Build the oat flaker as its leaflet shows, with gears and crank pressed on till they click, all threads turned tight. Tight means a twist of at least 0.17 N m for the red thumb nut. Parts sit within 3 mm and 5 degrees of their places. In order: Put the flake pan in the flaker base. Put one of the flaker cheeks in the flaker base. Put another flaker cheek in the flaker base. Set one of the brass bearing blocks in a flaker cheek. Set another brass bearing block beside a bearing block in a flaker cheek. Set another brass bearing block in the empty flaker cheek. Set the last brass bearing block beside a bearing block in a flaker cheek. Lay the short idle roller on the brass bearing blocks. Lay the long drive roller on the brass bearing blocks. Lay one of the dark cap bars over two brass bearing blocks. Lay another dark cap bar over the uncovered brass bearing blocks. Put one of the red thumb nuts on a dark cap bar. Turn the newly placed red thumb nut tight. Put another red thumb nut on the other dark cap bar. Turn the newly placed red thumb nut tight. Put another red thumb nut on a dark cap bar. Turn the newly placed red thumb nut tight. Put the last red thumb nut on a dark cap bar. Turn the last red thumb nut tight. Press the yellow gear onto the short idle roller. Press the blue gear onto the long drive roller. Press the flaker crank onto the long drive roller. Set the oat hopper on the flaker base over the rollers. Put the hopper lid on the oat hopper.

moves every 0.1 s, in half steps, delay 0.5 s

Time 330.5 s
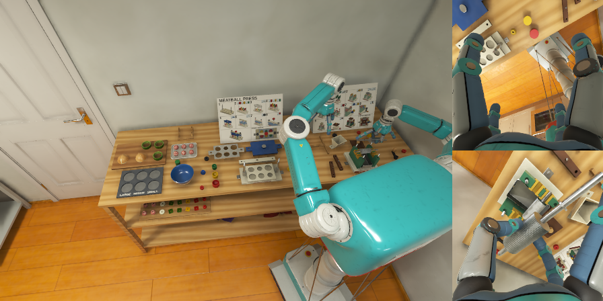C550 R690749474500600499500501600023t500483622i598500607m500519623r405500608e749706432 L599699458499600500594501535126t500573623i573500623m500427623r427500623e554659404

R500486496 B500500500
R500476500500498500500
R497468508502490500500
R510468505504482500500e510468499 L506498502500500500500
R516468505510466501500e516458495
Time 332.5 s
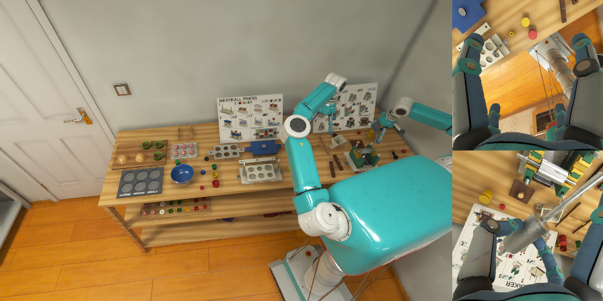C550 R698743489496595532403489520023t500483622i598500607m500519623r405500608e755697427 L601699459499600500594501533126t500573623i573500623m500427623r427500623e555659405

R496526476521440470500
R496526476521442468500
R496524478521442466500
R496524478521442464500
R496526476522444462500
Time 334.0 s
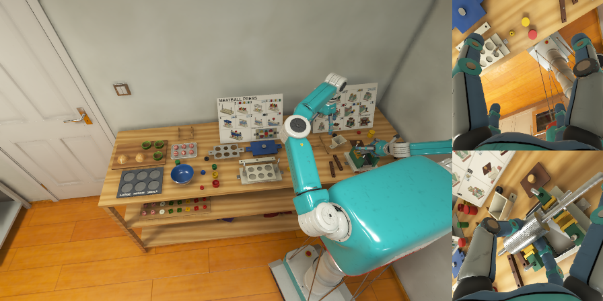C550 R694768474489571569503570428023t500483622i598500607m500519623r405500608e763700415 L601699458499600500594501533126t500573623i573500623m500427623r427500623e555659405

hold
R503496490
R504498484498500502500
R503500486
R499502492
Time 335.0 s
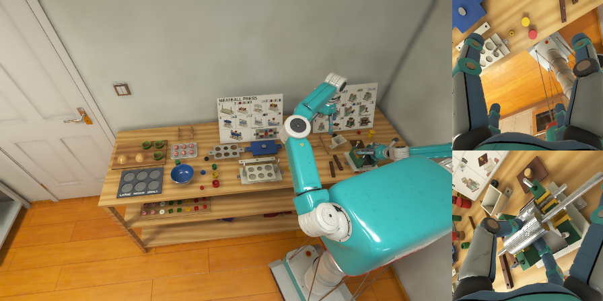C550 R695772472488571569507570429023t500483622i598500607m500519623r405500608e763702414 L601699458499600500594501533126t500573623i573500623m500427623r427500623e555659405

hold
L500498498
R500498498
R500500498
R500502498
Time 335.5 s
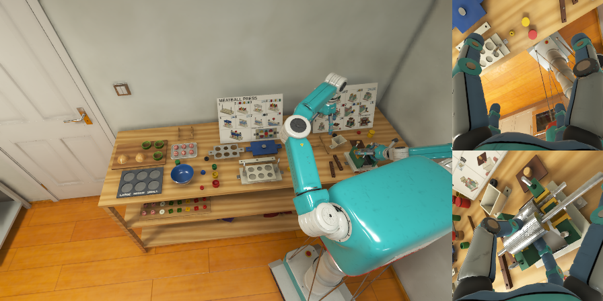C550 R695773472488571569507570429023t500483622i598500607m500519623r405500608e763703414 L601699458499600500594501533126t500573623i573500623m500427623r427500623e555659405

R500506498500498500500
R502510498
R502510498
R500510498
R500512498
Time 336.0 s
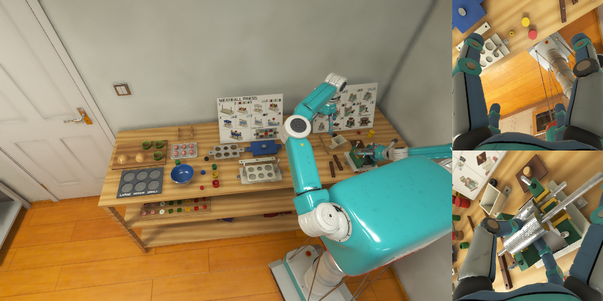C550 R695773472488571569507570429023t500483622i598500607m500519623r405500608e763703414 L601699459499600500594501533126t500573623i573500623m500427623r427500623e555659405

R500512496
R502508496
R502506498
hold
hold
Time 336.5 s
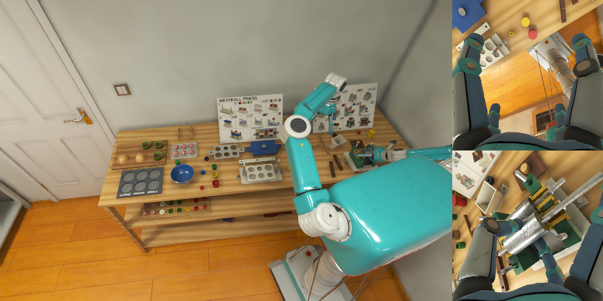C550 R694777472488571569507570429023t500483622i598500607m500519623r405500608e762706414 L601699459499600500594501533126t500573623i573500623m500427623r427500623e555659405

hold
R500496498t500513493m500479489r498500499
Rt500501500m500499500r499500500
Rt500498500m500501500r501500501
Rt500497500m500502500r502500501
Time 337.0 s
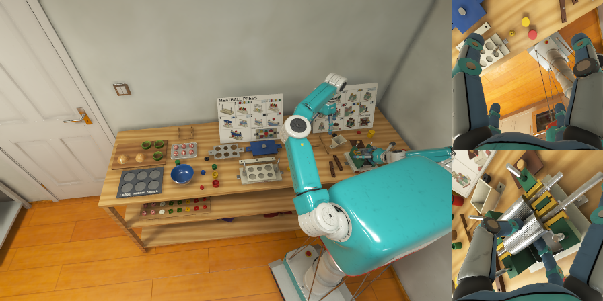C550 R695780472488571569507570429023t500483622i598500607m500519623r405500608e762708414 L601699459499600500594501533126t500573623i573500623m500427623r427500623e555659405

Rt500496499m500502499
Rt500493500m500506499
Rt500493500i499500501m500507499r499500500
Rt500494501m500505500r500500501
Ri499500502r500500501
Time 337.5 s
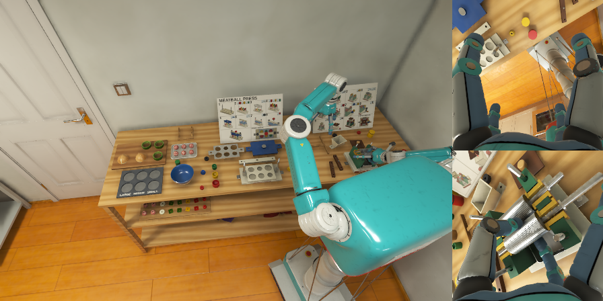C550 R695780472488571569507570429027t500481623i598500607m500522624r404500608e762708414 L601699458499600500594501533126t500573623i573500623m500427623r427500623e555659405

Rr500500501
hold
hold
Rr499500499
hold
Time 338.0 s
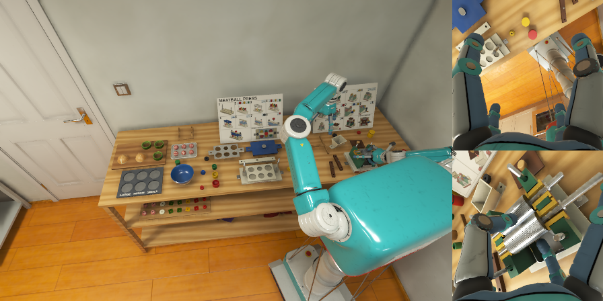C550 R695780472488571569507570429042t500473623i597500607m500528623r404500609e762708414 L601699458499600500594501533126t500573623i573500623m500427623r427500623e555659405

hold
R502494496
R501488490
R504478480
R505466469
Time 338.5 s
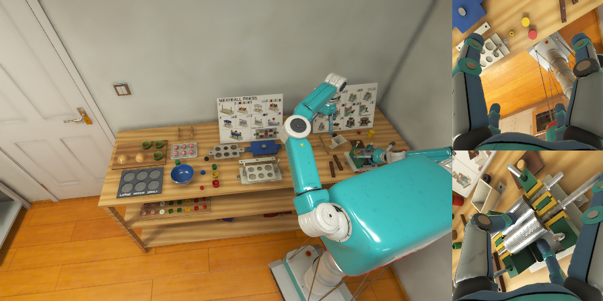C550 R695780472488571569507570429043t500472623i595500610m500528623r405500610e762708414 L601699458499600500594501533126t500573623i573500623m500427623r427500623e555659405

R506458461
R506460461
R505468471
R504480484
R501492492
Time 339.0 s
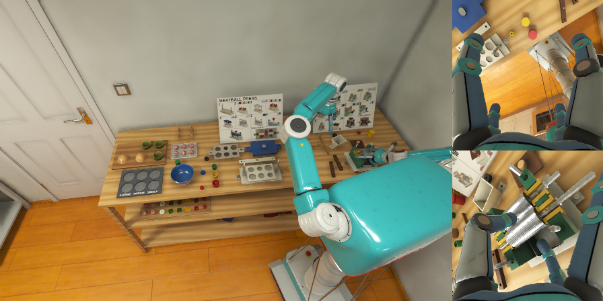C550 R695777469488571569507570429043t500472623i595500610m500528623r405500610e763706413 L601699458499600500594501533126t500573623i573500623m500427623r427500623e555659405

hold
hold
hold
Rt500499500
Rt500493502i499500501m500506502r501500501
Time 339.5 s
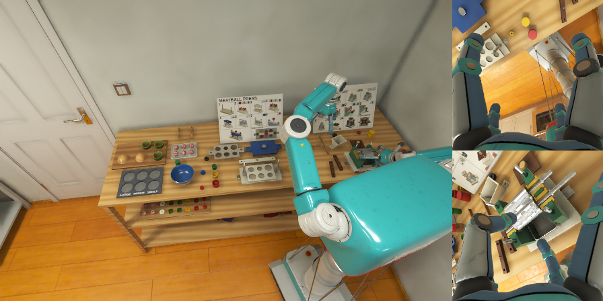C550 R696769461488571569507570429043t500472623i595500610m500528623r405500610e766698410 L601699458499600500594501533126t500573623i573500623m500427623r427500623e555659405

Rt500479504i491500506m500521504r509500506
Rt500468503i483500511m500535502r517500511
Rt500463499i480500512m500538499r520500512
Rt500473496i485500508m500528496
hold
